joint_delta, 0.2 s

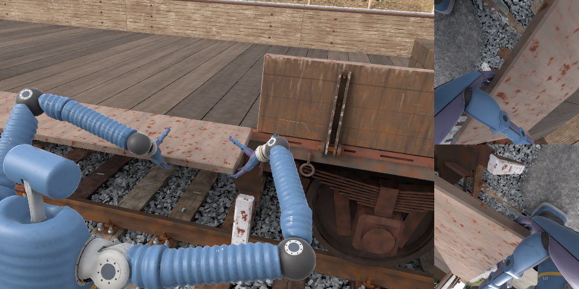R joints -29 102 47 100 148 -72 122, 635 -439 1395, 27 96 4, 2 3 -100, 116, tips 15 -27 139, 21 126 136, 5 119 141, -12 122 134. L joints 130 14 -98 117 68 -78 -82, 622 -170 1395, 98 -21 5, -5 0 100, 116, tips 15 27 139, 23 -134 132, 6 -120 140, -11 -121 135. Torso joints 421. Camera -741 -742 2069, 88 23 -41, 27 -96 5

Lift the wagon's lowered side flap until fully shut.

R501545525453518445544500i502477508m502488502r502488504 L511513540444600498419500t500500500i500534513m500513503r500512504 T503
